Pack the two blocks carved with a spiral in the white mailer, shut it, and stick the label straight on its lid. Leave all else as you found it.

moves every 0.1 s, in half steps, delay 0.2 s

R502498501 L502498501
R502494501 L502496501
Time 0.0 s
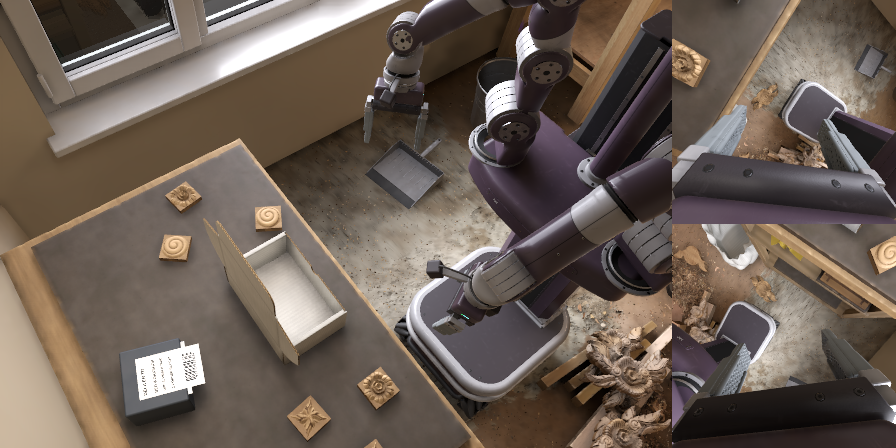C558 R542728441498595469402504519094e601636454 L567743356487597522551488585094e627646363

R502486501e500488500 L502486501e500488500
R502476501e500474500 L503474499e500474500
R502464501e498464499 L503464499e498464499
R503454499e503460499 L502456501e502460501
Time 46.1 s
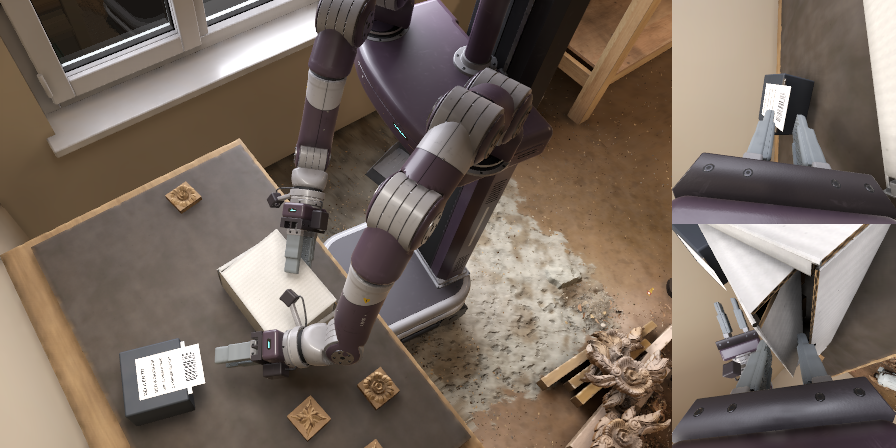C558 R494748374489547412549579536035e515661454 L462748332409541501541591512026e534662356

hold
R501498503504500493508 L493502502
R503498503511500485500 L487506502
R507502504519500474500 L477510501
R508500507524500466500 L468512500
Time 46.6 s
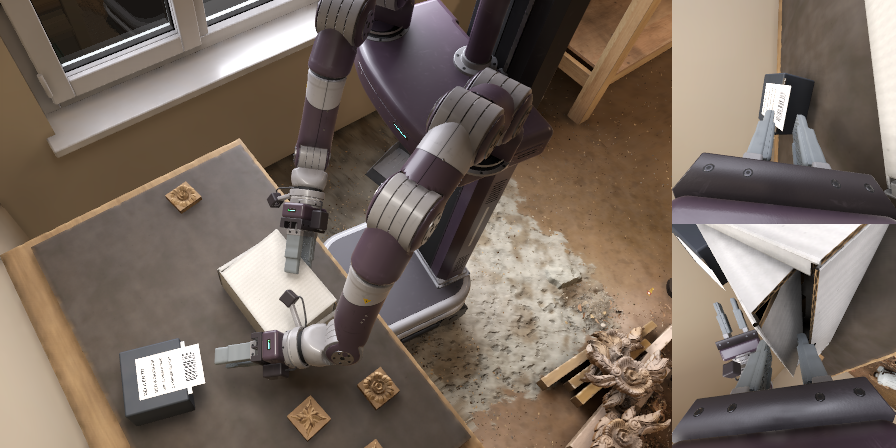C558 R494748374490548413551578537043e514660454 L462749331409541501541591512026e533663356

R510500507527500460500 L463512499
R508500507530500459500 L463510497
R505500506530500457500 L469508499500498500500
R505502506530500457500 L477504501
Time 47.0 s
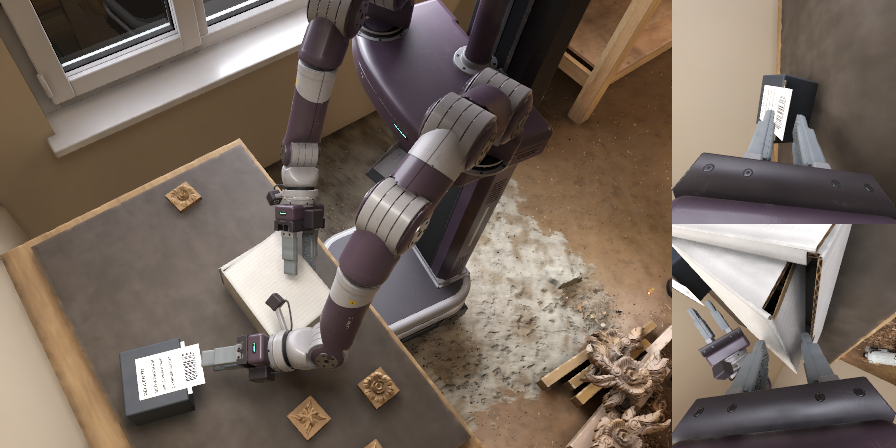C558 R496748374503563422567556549044e510653451 L455752331409541501541591512026e530668357

R503506503530500459500 L487500502
R501508503529500463500 L493498502
R501510503522500469500
R501510503515500480500
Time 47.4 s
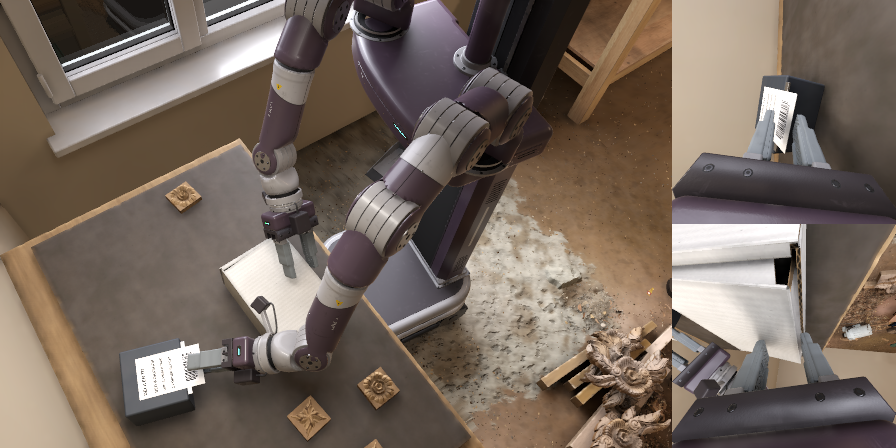C558 R496749375525575438579521558043e502648444 L449753330409541500541590513026e527671358

R503506503508500488500
R503498503
R501488504499502497500
R496472505498506499500
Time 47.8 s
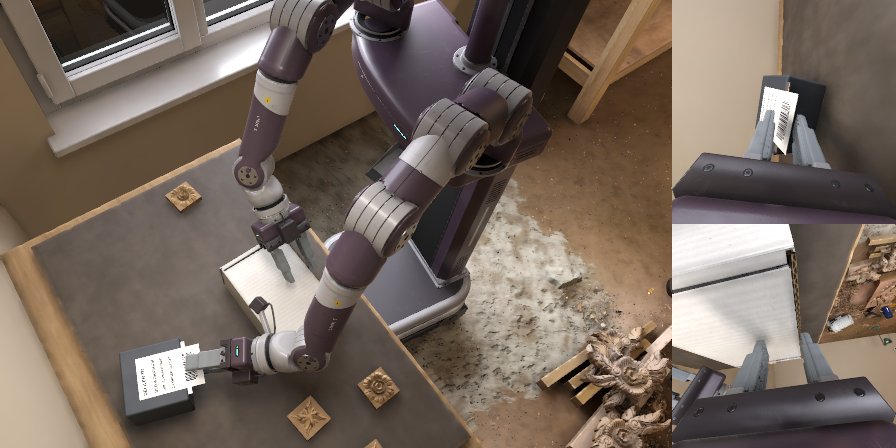C558 R496751375537577448581500559043e497651440 L449753330409541500541590513026e527671358

R489458509497520501500
R479454514496534501500
R468456521496548499500
R462462526496558499500
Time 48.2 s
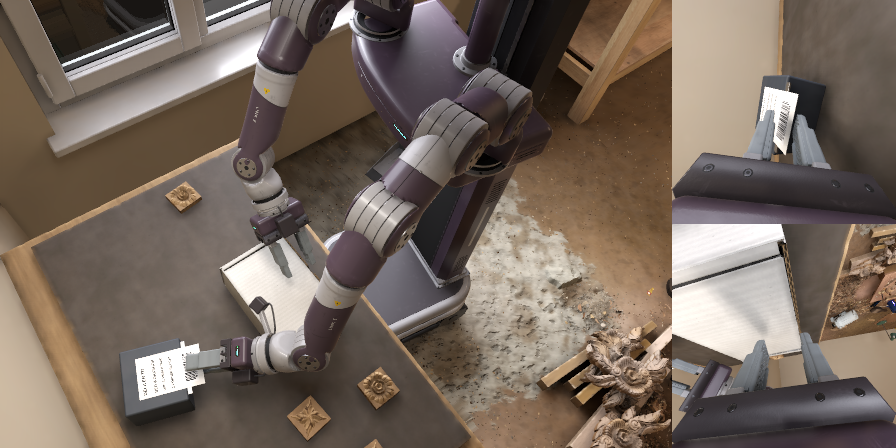C558 R495746376534576445585501553043e498646443 L449753330409541500541590513026e527671358

R459466529496558501500
R461468530496556501500
R462470528496554501500
R464472526496552501500
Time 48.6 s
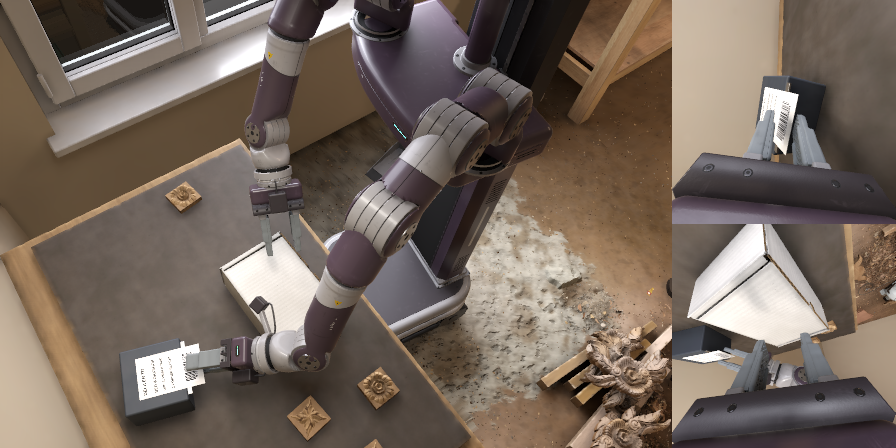C558 R486737381509574433599501515043e502636451 L449753330409541500541591512026e527671358

R469474526496548501500
R471476524497542501500
R480482517497530501500
R488488511498518499500
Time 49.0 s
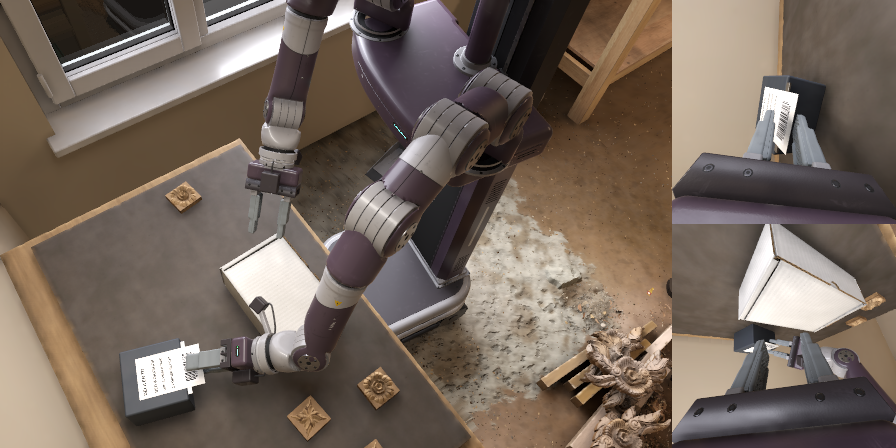C558 R478731387482571432597500475043e509632458 L449753330409541500541591512026e527671358

R494494505500508500500
hold
R499496502
hold
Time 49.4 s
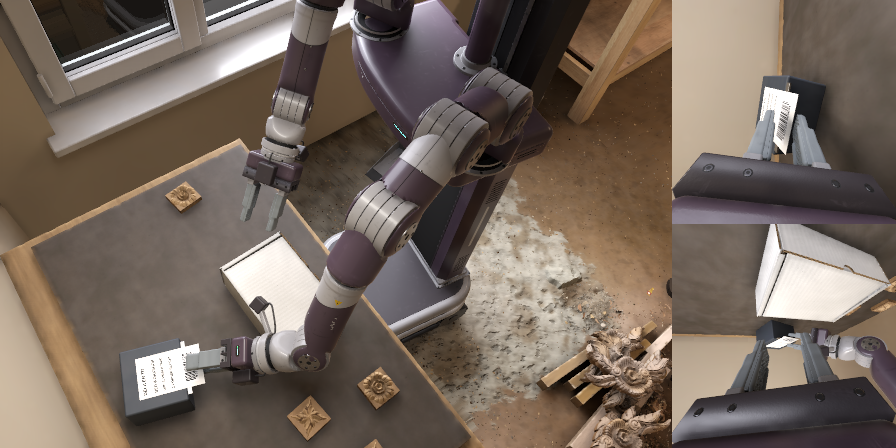C558 R475729389472571435592500460043e512631461 L449753330409541500541591512026e527671358

L501496503500500500474
hold
hold
hold
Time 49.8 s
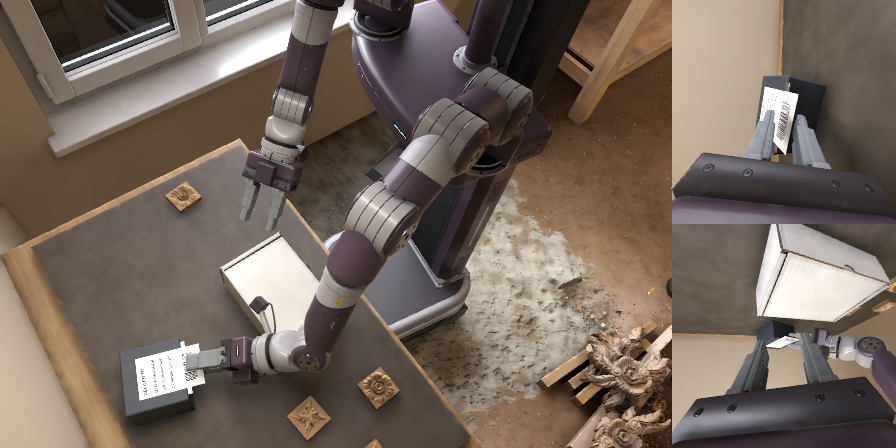C558 R475728389472571436592500460043e512631461 L449753330409541500541590513026e527671358

R500500500
L503506503
L503498503501500496500
L501484503
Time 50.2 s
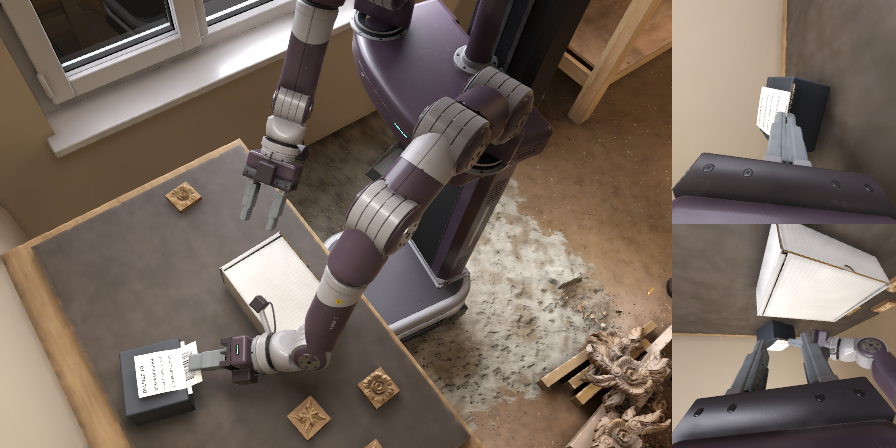C558 R475728389472571435592500460043e512631461 L448752330408539500539591512000e527671358

L499468502
L499450504
L501444504500502500500
L505444510500510500500
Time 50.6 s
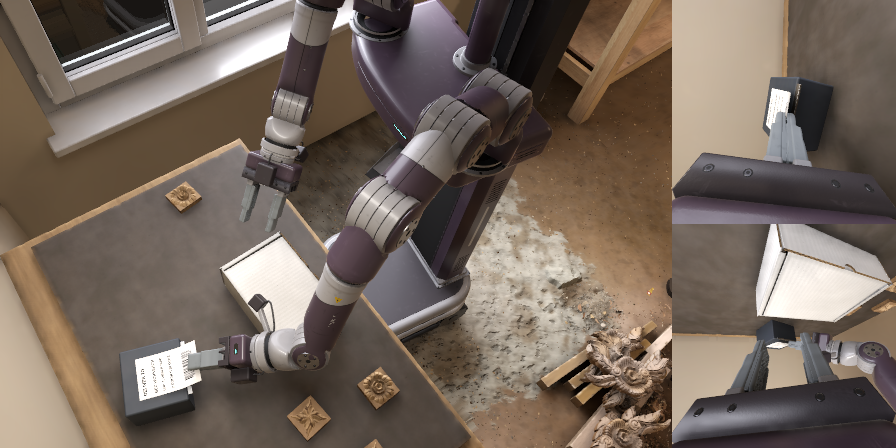C558 R475729389472571436592500460043e512631461 L448749330409540500540591512000e527667358

L515450518500518500500
L529460528501528503500
L540470540501538503500
L550478547501548503500
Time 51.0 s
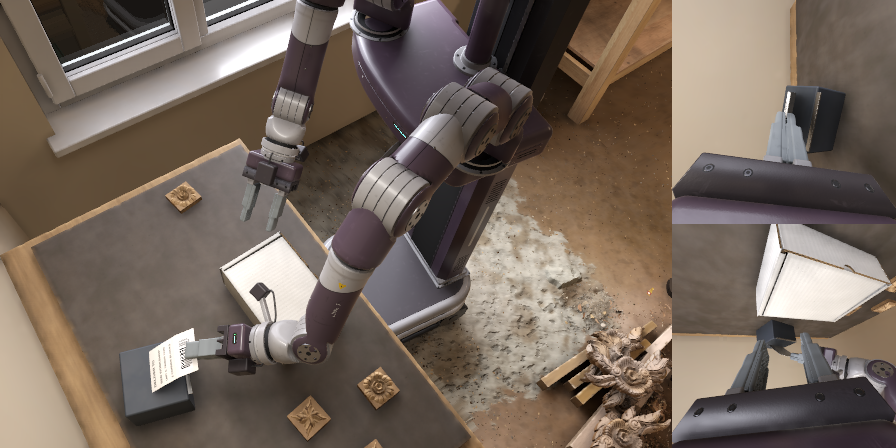C558 R475728389472571435592500460043e512631461 L450737332409541506541591509000e529657359

L555482551501552504500
L561488553503552505500
L563492554503552505500
L565494552503554505500
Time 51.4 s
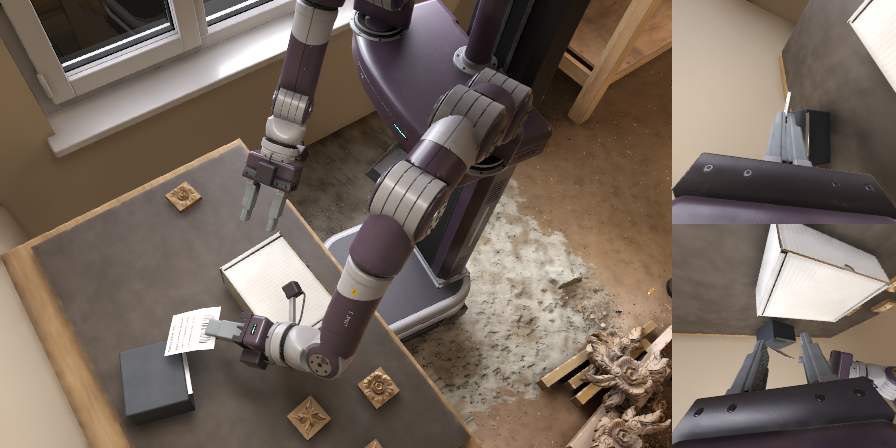C558 R475728389472571436592500460043e512631461 L460732341415538536540592497000e534655355

L565494552501554504500
L566498550501552504500
L565500548501552504500
L558498542501548503500
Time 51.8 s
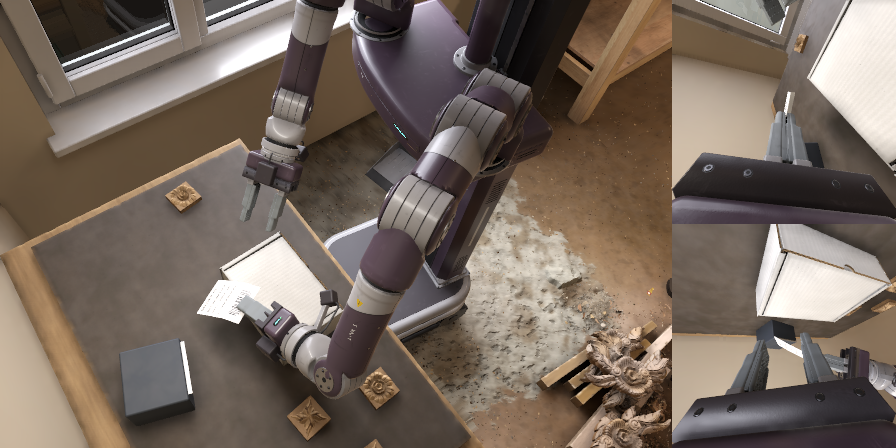C558 R475729389472571436592500460043e512631461 L474730352433535566532593483000e537658351

L550500535502540501500
L538500525500530500500
L524500518500520500500
L512498510
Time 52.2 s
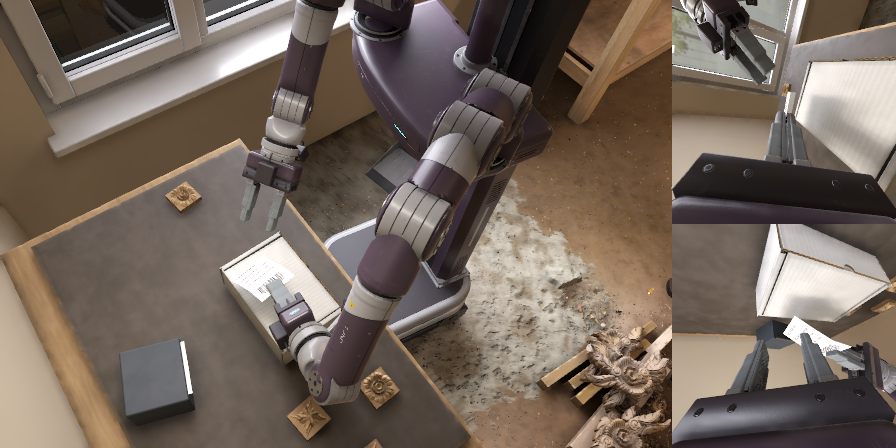C558 R475728389472571436592500460043e512631461 L486731360459533585523594475000e536661351

L505498506
L503498503500502500500
hold
hold
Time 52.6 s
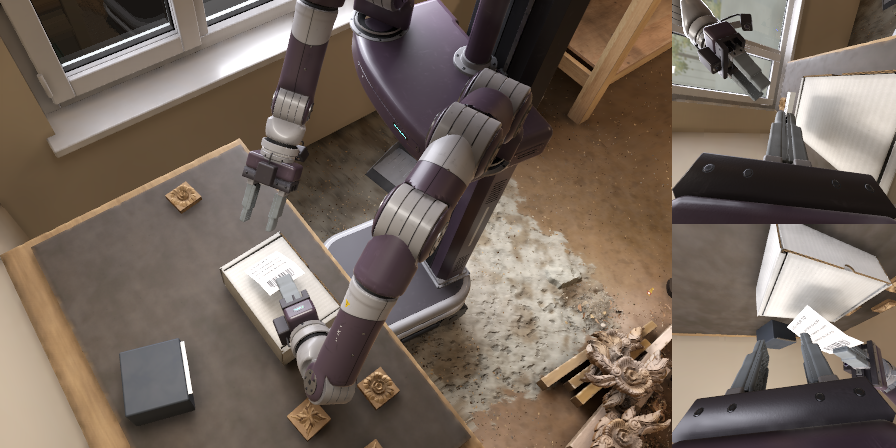C558 R475728389472571436592500460043e512631461 L489731362466533588521594473000e535662351

R503502499498500499473 L501506504
R504508493 L503516505
R507516483 L503530505498498499500
R510522476501500498500 L503540505496498499500
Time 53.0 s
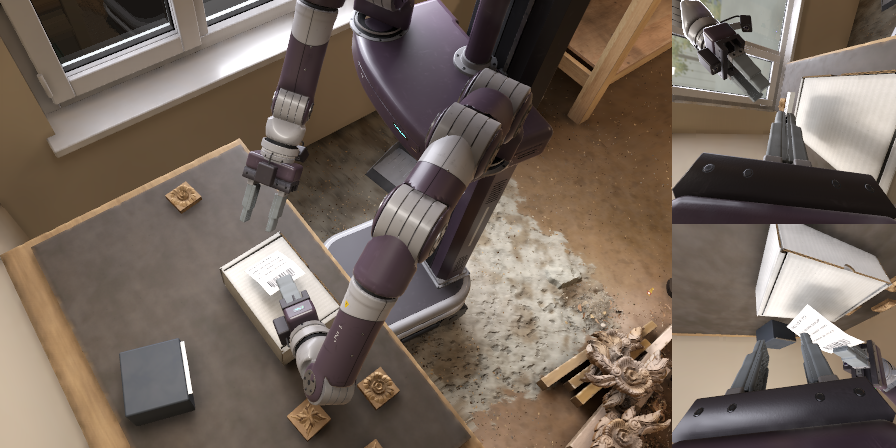C558 R475729389472571435592500460042e512631461 L489731362467533588521594473000e535663351

R511524472499500497500 L505542504493498496500
R509524471497500497500 L506538500490498493500
R511526472 L508532496485500489500
R514526471499500497500 L508526494480500485500
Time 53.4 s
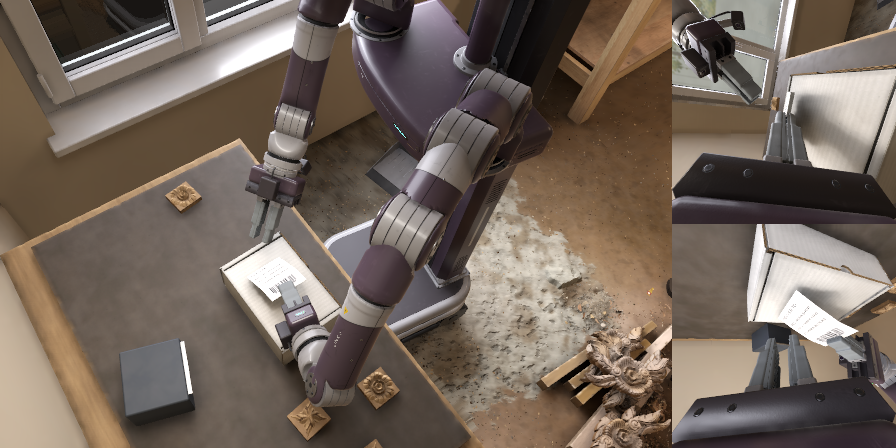C558 R477734383473571435592498460016e512636456 L490740363466536587523593470000e535668351

R511526472499500497500 L506522495478500484500
R510526476499500497500 L506518495478500484500
R506526481 L505512497483500488500
R502528488 L503506499490500493500
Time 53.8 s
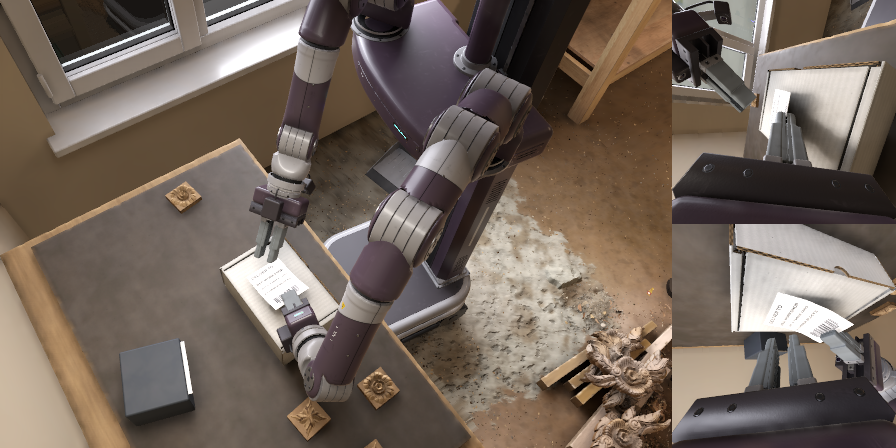C558 R479740376474571434591496460016e512643451 L491746361471550581532585459000e534665352

R501528492498498499500 L502502501495500496500
R500526494
R499520497
R500516500
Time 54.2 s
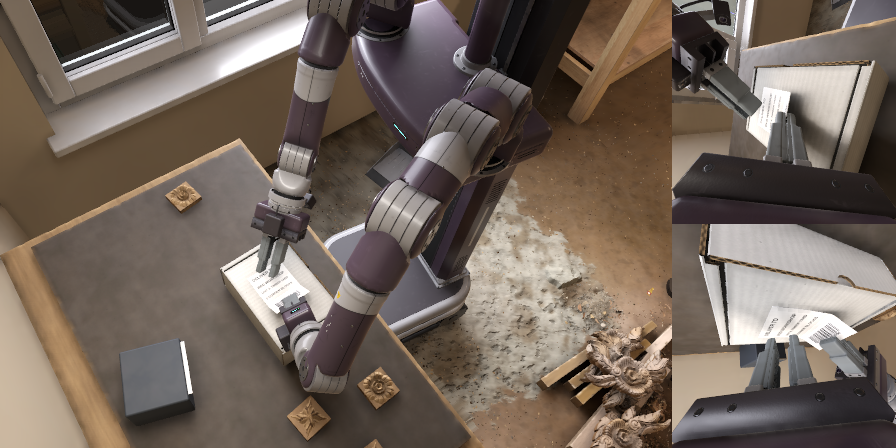C558 R479747372475571434592495460016e511649447 L492749360474559576537579451000e533662353

R502510501501500503500
hold
R502506501503500505500
R502506501503500509500
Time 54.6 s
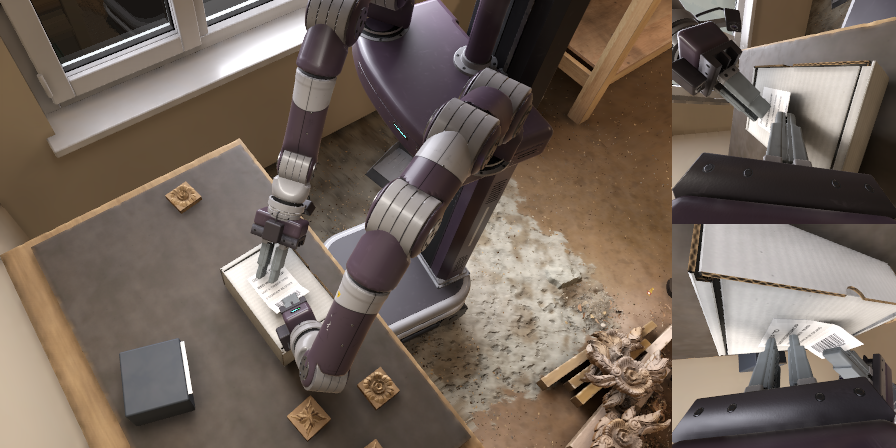C558 R479750371475570434592496460016e511652446 L492749360474559576537579451000e533662353

R502504501504500508500e510510501 Le498502499
R502504501505500506500
hold
R501506503
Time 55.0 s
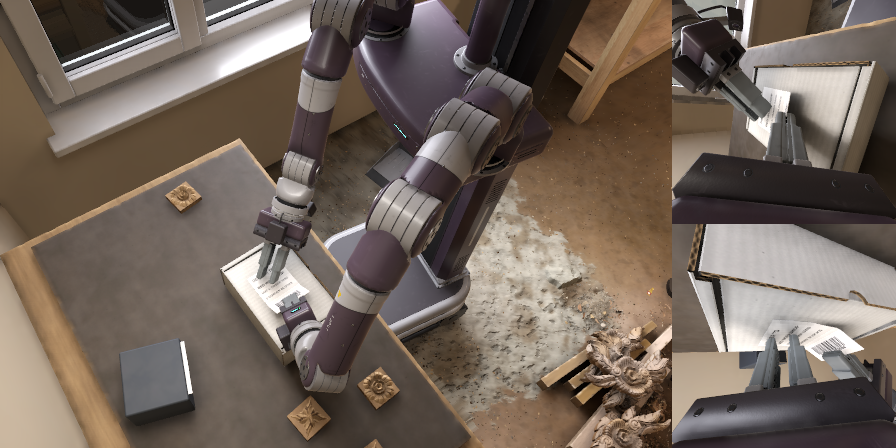C558 R479750371471570435592501460016e512653446 L492749360474559576537579451000e533662353

hold
hold
L501498503501500498518
hold
